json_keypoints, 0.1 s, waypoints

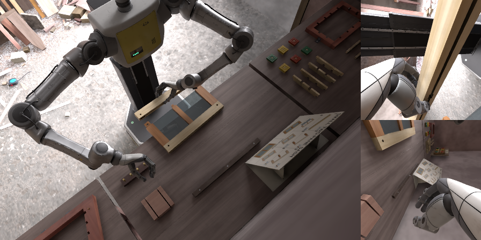R 627 -367 232, 78 -7 -62, 8 100 -1, 18, tips 16 33 134, 25 68 135, 6 68 135, -11 68 131. L 237 -24 32, 3 -76 -65, 100 4 0, 41, tips 14 -22 134, 25 -79 135, 7 -80 135, -11 -73 131. Base. Camera 1029 -380 1388, -40 23 -89, 62 78 -8
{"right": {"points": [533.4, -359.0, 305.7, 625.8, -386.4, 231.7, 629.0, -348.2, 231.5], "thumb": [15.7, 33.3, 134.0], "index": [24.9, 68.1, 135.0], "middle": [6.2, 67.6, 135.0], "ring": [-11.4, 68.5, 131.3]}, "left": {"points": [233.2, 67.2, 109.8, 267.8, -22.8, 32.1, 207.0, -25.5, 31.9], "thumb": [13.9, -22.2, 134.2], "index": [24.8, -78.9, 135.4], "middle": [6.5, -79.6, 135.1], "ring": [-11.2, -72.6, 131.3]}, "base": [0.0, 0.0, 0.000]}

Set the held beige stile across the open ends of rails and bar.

{"right": {"points": [532.3, -360.1, 306.0, 625.2, -387.3, 232.5, 628.4, -348.6, 232.5], "thumb": [15.7, 32.8, 134.0], "index": [24.8, 68.4, 134.9], "middle": [6.2, 66.6, 135.1]}, "left": {"points": [251.8, 64.9, 113.6, 279.6, -22.5, 32.8, 233.6, -24.9, 32.7], "thumb": [18.9, -56.2, 124.1], "index": [23.0, -58.6, 130.3], "middle": [6.2, -67.2, 131.6]}, "base": [0.5, 0.0, 0.000]}
